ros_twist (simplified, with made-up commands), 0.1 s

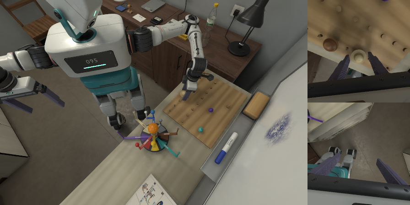R 283 -233 275, 0 0 -100, 0 -100 0, 128. L 221 442 39, -3 -10 -99, 96 -29 0, 65. Base. Camera 636 200 785, -47 5 -88, 19 98 -5

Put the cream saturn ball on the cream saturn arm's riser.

right_twist: {linear: {x: 0.000, y: 0.000, z: 0.000}, angular: {x: 0.00, y: 0.00, z: 0.00}}
right_gripper: {position: 0.128}
left_twist: {linear: {x: 0.000, y: 0.000, z: 0.000}, angular: {x: 0.00, y: 0.00, z: 0.00}}
left_gripper: {position: 0.025}
cmd_vel: {linear: {x: 0.000, y: 0.000}, angular: {z: 0.00}}
